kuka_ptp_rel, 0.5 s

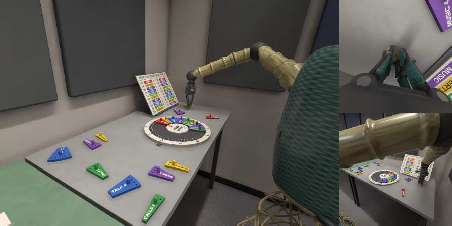R joints 136 61 18 86 -64 -64 -93, 718 -659 31, 0 1 -100, 99 15 0, 10. Torso joints 560. Camera 353 644 417, 36 -87 -33, -92 -40 5

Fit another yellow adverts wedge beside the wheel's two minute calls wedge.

PTP_REL {A1 7.82, A2 0.11, A3 -1.54, A4 6.65, A5 -1.56, A6 -3.63, A7 2.73}
GRIP(0.0)
SET_torso({t1 -2.0})
